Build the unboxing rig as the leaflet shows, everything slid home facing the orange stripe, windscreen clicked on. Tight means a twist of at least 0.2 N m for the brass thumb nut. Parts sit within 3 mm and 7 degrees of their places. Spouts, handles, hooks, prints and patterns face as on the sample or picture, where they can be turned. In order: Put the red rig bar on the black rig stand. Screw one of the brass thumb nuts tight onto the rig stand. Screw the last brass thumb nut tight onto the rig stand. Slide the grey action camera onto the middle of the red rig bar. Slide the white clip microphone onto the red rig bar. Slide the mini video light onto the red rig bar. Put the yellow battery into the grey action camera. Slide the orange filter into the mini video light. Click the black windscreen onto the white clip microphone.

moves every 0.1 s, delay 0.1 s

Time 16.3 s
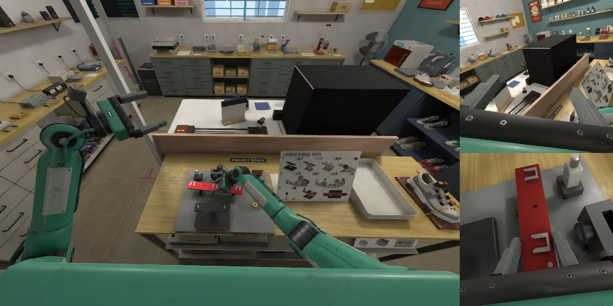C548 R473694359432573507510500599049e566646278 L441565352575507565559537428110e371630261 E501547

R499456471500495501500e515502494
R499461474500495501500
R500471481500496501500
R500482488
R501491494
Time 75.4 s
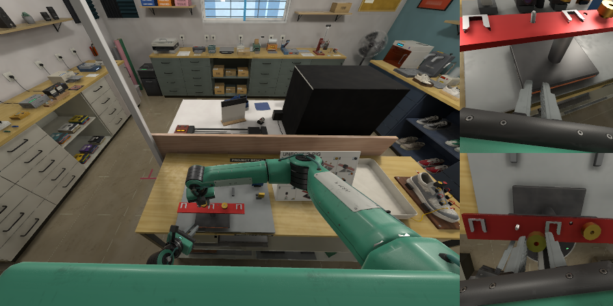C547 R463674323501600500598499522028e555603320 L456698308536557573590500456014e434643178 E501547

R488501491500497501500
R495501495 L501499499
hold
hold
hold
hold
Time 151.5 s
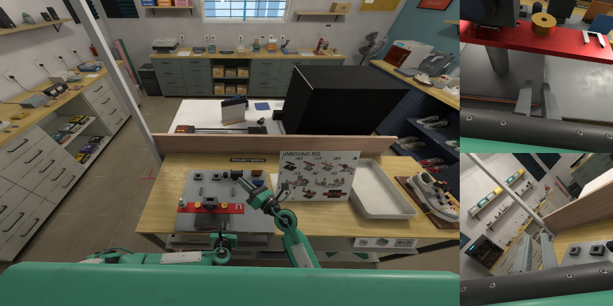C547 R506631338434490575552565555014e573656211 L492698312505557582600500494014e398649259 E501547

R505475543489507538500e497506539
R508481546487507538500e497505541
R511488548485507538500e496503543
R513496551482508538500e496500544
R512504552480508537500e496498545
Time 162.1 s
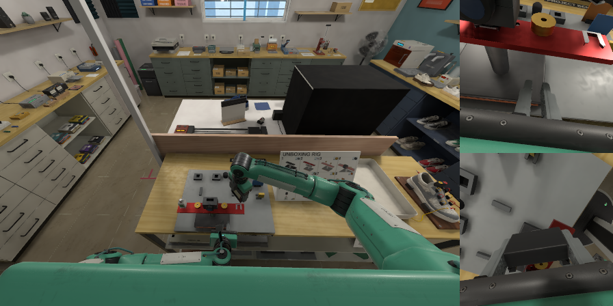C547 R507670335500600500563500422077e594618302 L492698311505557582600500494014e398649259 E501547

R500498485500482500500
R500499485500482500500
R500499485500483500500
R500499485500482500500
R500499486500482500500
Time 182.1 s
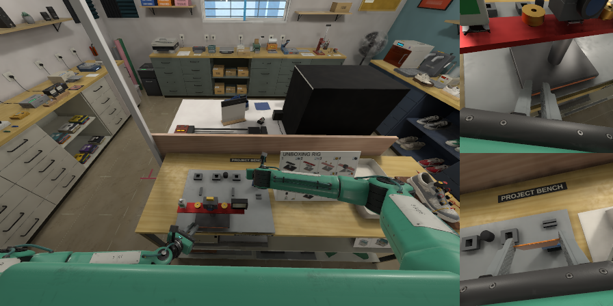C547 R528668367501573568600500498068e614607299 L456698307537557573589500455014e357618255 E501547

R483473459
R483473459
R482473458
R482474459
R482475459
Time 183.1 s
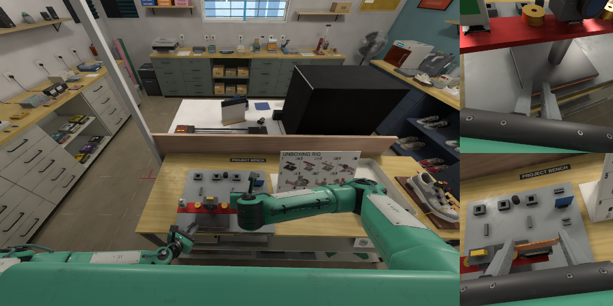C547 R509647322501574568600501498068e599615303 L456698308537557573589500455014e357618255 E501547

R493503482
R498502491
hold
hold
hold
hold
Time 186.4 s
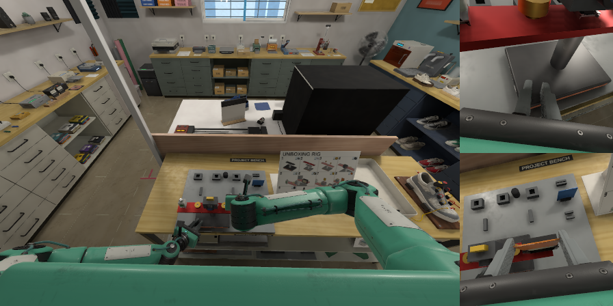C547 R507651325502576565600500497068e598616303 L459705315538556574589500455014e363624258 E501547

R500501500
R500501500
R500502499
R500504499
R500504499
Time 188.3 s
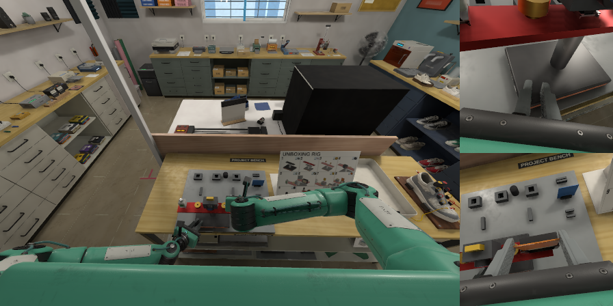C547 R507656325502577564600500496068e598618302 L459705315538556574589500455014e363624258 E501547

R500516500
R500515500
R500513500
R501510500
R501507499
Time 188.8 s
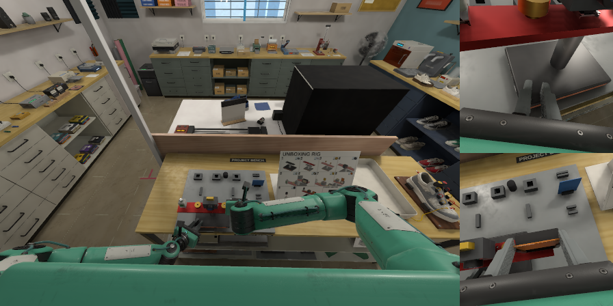C547 R507664325502577564600500497068e599620300 L459705315538556574589500455014e363624258 E501547

R500506499
hold
R500505500
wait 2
R501502501
R501500501499500501511
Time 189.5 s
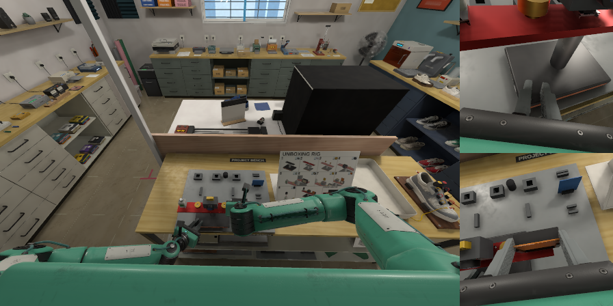C547 R507665326502576565600500497068e599620300 L459705315538556574589500455014e363624259 E501547

hold
hold
hold
R500498498
R500494495
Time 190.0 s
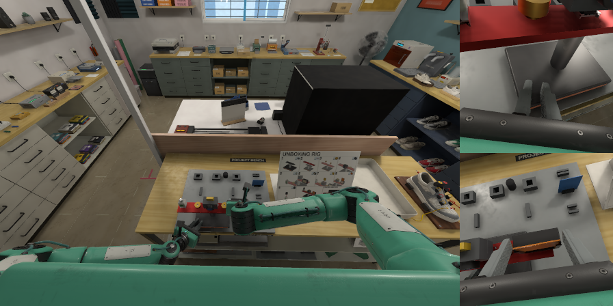C547 R507665326502577564600501496079e599620299 L459705315538556574589500455014e363624258 E501547

R499489492
R499482487
R499476487500499499461
R498474500499496499500
R496479518499492499500
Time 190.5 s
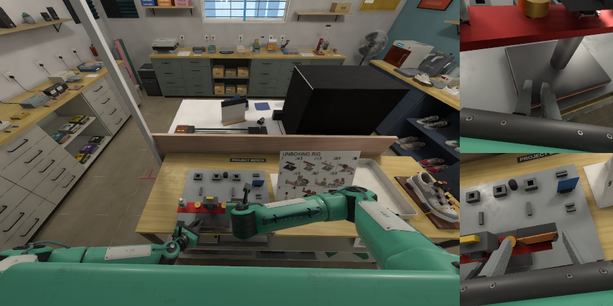C547 R507656321501577564600500498060e598618302 L459705315537556574589500455014e363624258 E501547

R493495533499488500500
R491510543499486500500
R491518547499484500500
R491520546499484500500
R491523544499484500500
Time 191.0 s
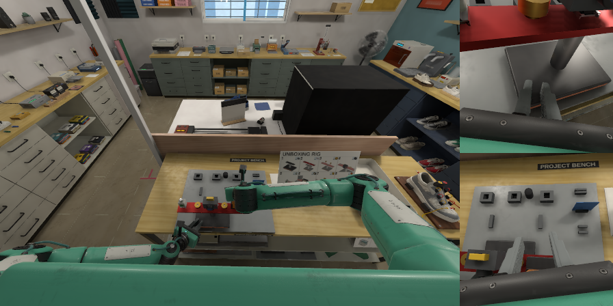C547 R502658342486578561597499523040e603608306 L459705315538556574589500455014e363624258 E501547

R492526543498485501500
R492529542498485501500
R492531540499486500500
R493534537500487500500
R494537535500487500500
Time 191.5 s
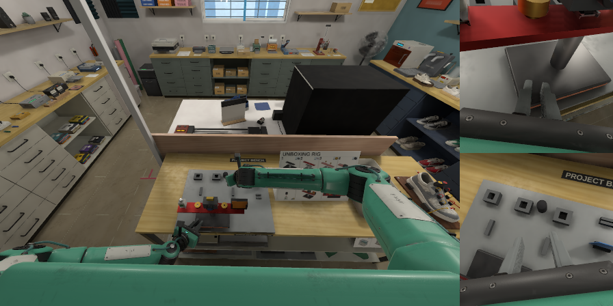C547 R497673365471580553587500548040e599604310 L459705315537556574589500455014e363624258 E501547

R494539533499488500500
R494539531499489500500
R495535527499490500500
R496530524500491499500
R498520516500494499500
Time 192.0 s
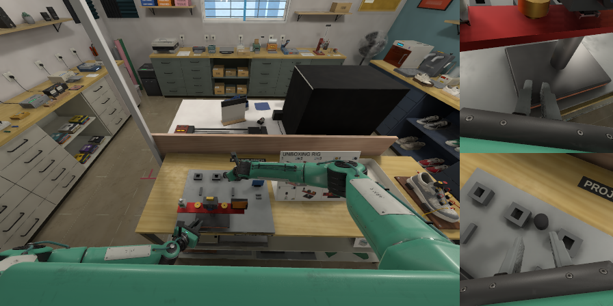C547 R494693382461581544575500566040e584604316 L459705315538556574589500455014e363624258 E501547

R499512508500497500500
R500506503
R501502500
hold
hold
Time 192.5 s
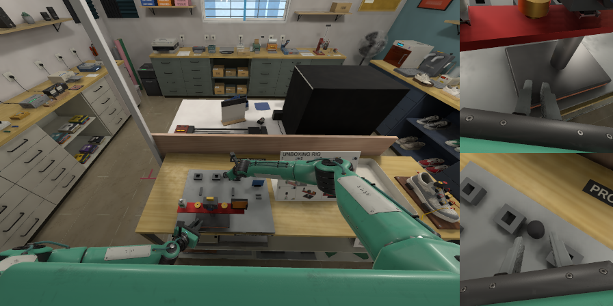C547 R493698386460581542572500569040e581604317 L459705315538556574589500455014e363624258 E501547

R498503501
R496507503
R493512505
R491516507
R492515507500499500500
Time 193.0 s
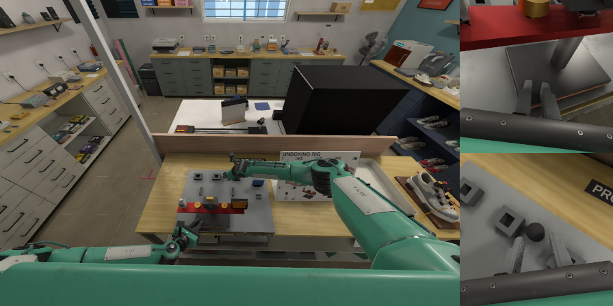C547 R491702388459581542572500569040e574607317 L459705315538556574589500455014e363624258 E501547

R494512506
R496508504
R497506503
hold
hold
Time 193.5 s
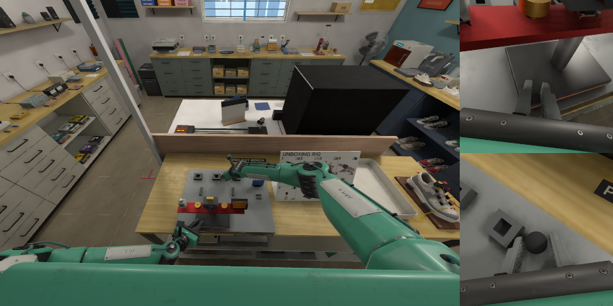C547 R488708391459581542572500570040e566609316 L459705315538556574589500455014e363624258 E501547

R501499499
R501499499501500500460
hold
hold
hold
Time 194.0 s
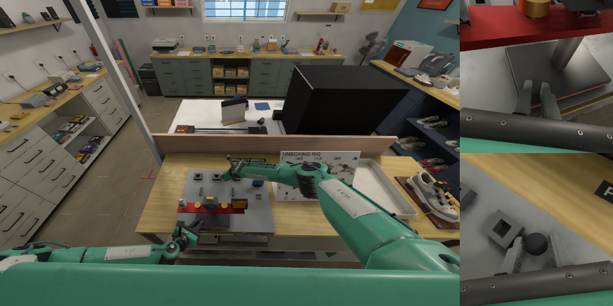C547 R488708391459581542572500570040e567609316 L459705315538556574589500455014e363624258 E501547

hold
hold
hold
R501494499
R500488498
R497480493
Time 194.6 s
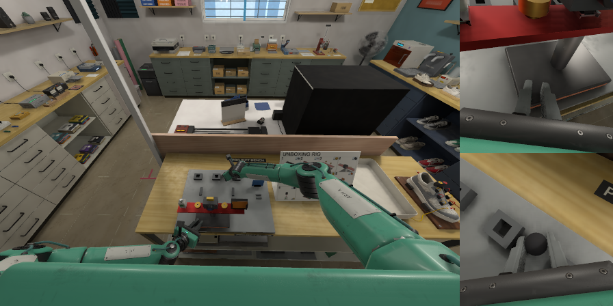C547 R488706391459581543572499570031e568608317 L459705315538556574589500455014e363624258 E501547

R494475487499499500500
R489469479499498500500
R486466472500497500500
R484466468500496500500
R482468466499496500500
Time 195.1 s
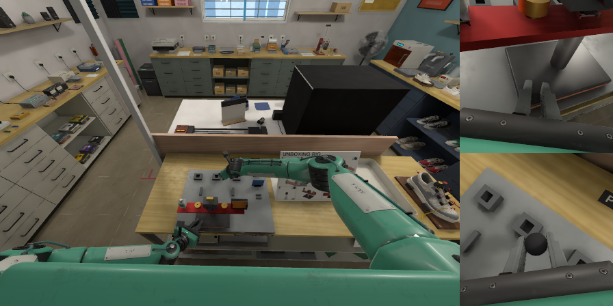C547 R482691381458581541569499572031e578601319 L459705315538556574589500455014e363624258 E501547

R481468466500496500500
R481468466500496500500
R481469466499496500500
R481470465499496500500
R480473463500496500500
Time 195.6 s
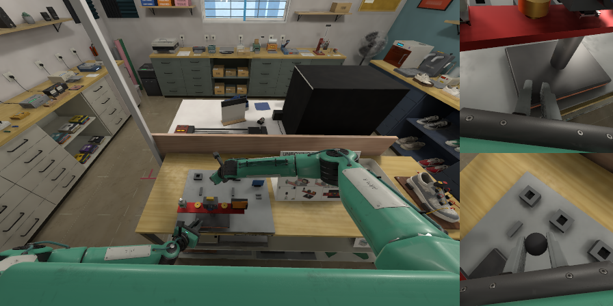C547 R472673362455581537564500577031e581595321 L459705315538556574589500455014e363624258 E501547

R479477461500496500500
R478480460500495500500
R478484459500495500500
R477487458500495500500
R477490458499496500500
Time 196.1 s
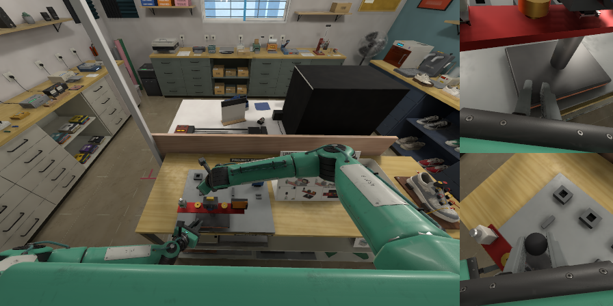C547 R460662340452581534557499582031e575594322 L459705315538556574589500455014e363624258 E501547

R479493461499496500500
R482496466499496501500
R488497475500497501500
R494498485500498500500
R497499493
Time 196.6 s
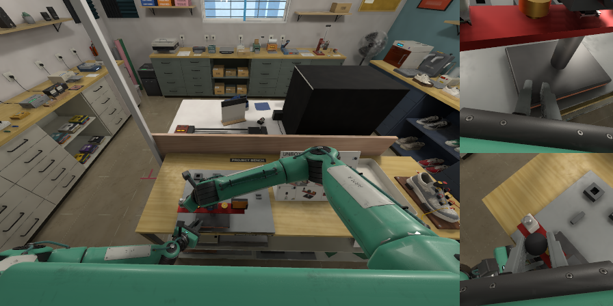C547 R450659323450581530552500586031e568597323 L460705315538556574589500455014e363624258 E501547

hold
hold
hold
R499500501 L499509498
R497500502 L499510498
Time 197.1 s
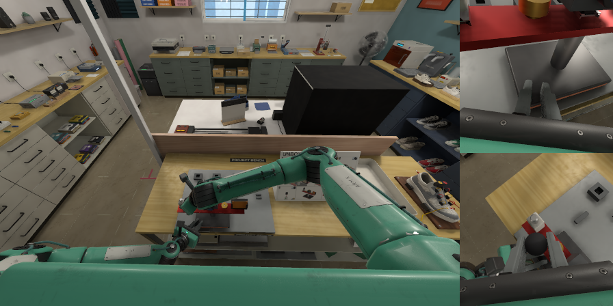C547 R449659322450581529551500586031e567597323 L460705315538555574589500455014e363624258 E501547

R492500504 L499512497
R488500507500500501500 L499513497
R485501509
R484502510
R486503508
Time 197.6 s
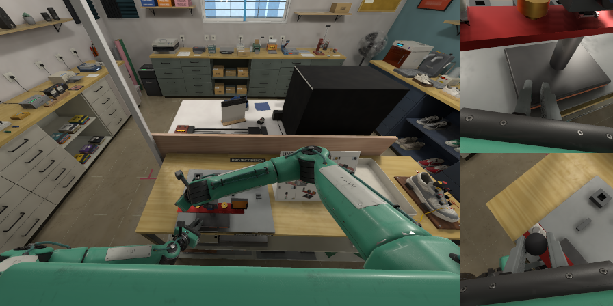C547 R442660327449581529551501586031e561597323 L460705316538555575589499455014e363624258 E501547

R490504506
R494503504
R497502502 L498514496
R499502501
hold
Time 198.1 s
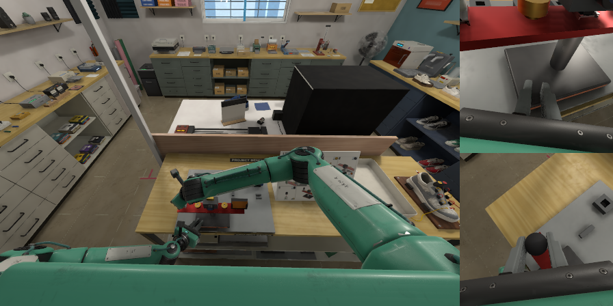C547 R439662329449581529551501586031e557597323 L460705316538554575589499455014e363625258 E501547

R500501500
R500502500
R501502500
R501503500
R501505500
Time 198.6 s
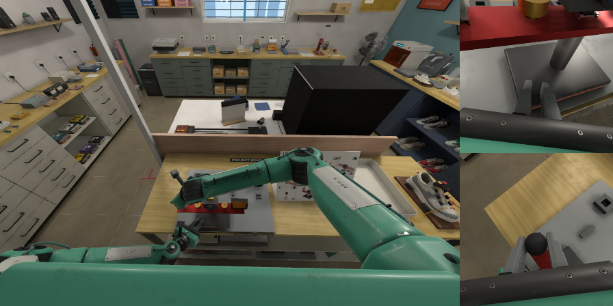C547 R439663329449581529551501586031e557598323 L460705316538554575589499455014e363625258 E501547

R501507500
R500507500
R500508499
R501509499
R501509499e501509496
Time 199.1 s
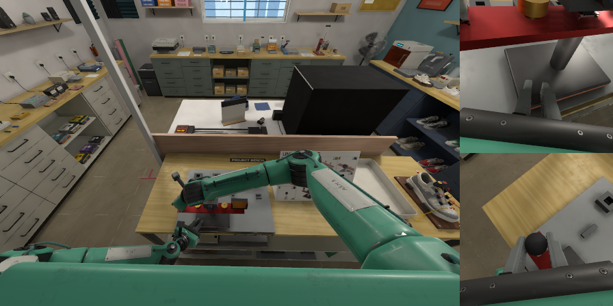C547 R438667329449581530551501586031e557600322 L460705316538554575589499455014e363625258 E501547

R501510499
R501512500
R501513500
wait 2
R501511500
R501508500
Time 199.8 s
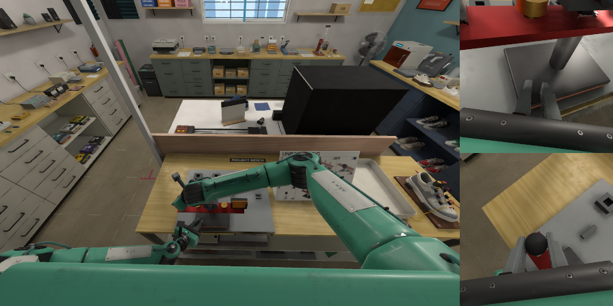C547 R438667329448580531551500586031e556602322 L460705316538554575589500455014e363625259 E501547

R501505500
R501501500
R501499500
R501497499
R501497499
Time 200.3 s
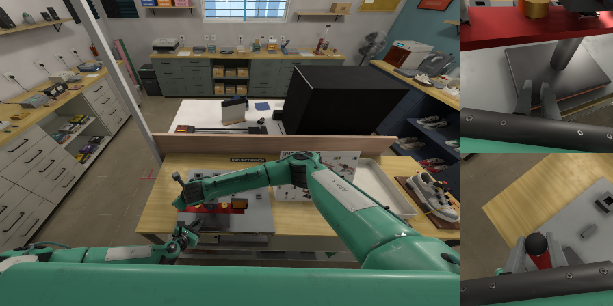C547 R439667329449581529551501586031e557601321 L460705316538554575589499455014e363624258 E501547

hold
hold
R501497500
R501496500
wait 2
R501498500
R501500501
R501501501
R501501501500500500511 L498512497
L499507498e502499507
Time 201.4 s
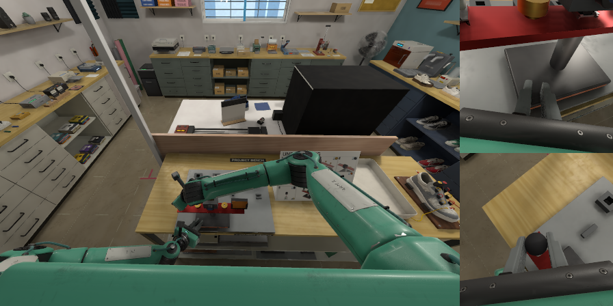C547 R438667329449581529551501586031e557601322 L460705316538554575589499455014e363624258 E501547

R502500500 L501501498
R504496498 L501500499
R507490495 L501499498
R511484492 L499495494
R515479490 L497491489
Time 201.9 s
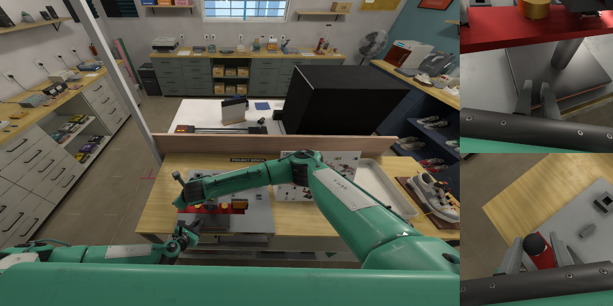C548 R440664327449581529551501586042e560598321 L460705314537557573589500455014e363623258 E501547

R517478488501500501500 L494486483
R518479486502500503528 L491482477500500500540
R522479482504500506500 L490484468500500500540
R526478478505500508500 L489489460500500500540
R529477475505500509500 L490492458501500500524
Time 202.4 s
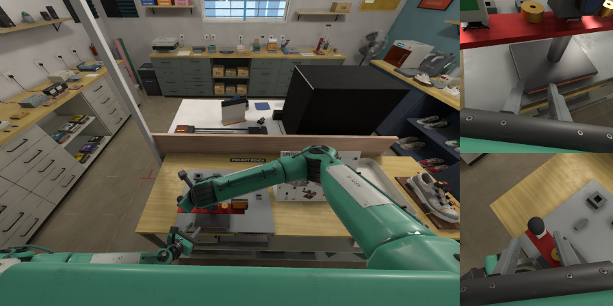C547 R451652320444576533551501586070e574597321 L455697301537558573589500455057e356617250 E501547

R529477475506500509500e535512487 L491493461
R525480479505500508500 L494495471
R519485483504500506500 L496498483
R513490489503500504500 L498499493
R508494493
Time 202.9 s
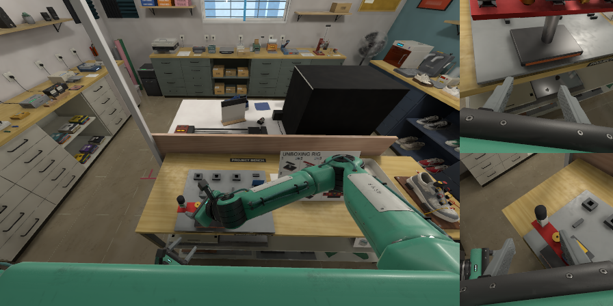C547 R463641309434564539551500586070e589601316 L450695287537557573589500455070e352614244 E501547

R504497496501500501500
L501500499
hold
hold
hold
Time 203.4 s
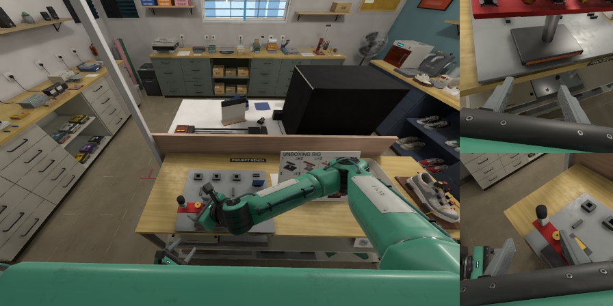C547 R465641308433563540551500586070e590602315 L451694286537557573589500455070e352614244 E501547

hold
L501500499
L502500499
hold
hold
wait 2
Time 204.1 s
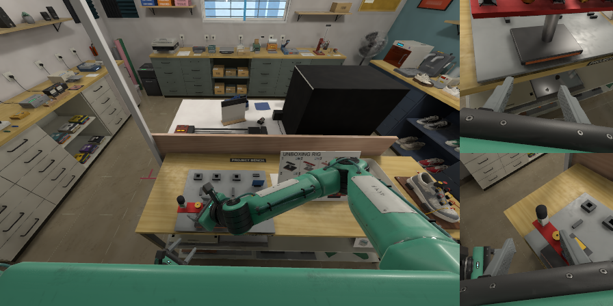C547 R465641308433563540551500586070e590602315 L451695286537557573589500455070e352614244 E501547

hold
hold
hold
hold
hold
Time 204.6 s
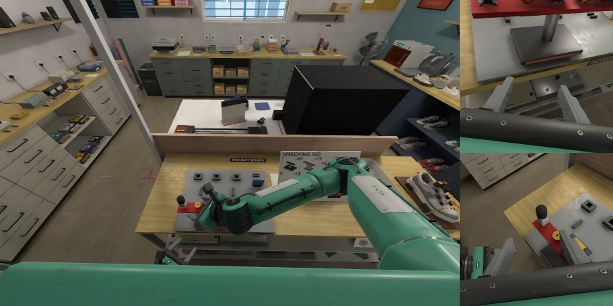C547 R465641308433563540551500586070e590602315 L451695286537557573589500455070e352614244 E501547

done
